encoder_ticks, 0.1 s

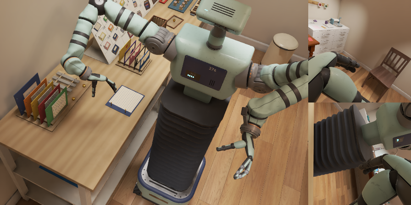R joints -3 111 -24 107 -49 91 2, 260 -385 258, 19 38 -90, -63 75 18, 81, tips 13 -10 103, 20 89 104, 5 90 105. L joints -20 145 32 126 -145 48 -8, 498 206 498, 68 -58 -44, -61 -78 9, 81, tips 13 10 103, 18 -89 104, 3 -89 105. Torso joints 341. Base. Camera 1059 99 1322, -62 -18 -76, -41 90 11
2010,3313,1777,3270,1494,3080,2076,81,13,-10,103,20,89,104,5,90,105,1819,3696,2416,3484,403,2591,1961,81,13,10,103,18,-89,104,3,-89,105,341,0,0,2048

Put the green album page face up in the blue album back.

1943,3240,1691,3204,1741,3150,2142,81,13,-10,103,20,89,104,5,90,105,1820,3696,2416,3484,404,2592,1960,81,13,10,103,18,-89,104,3,-89,105,341,0,0,2048
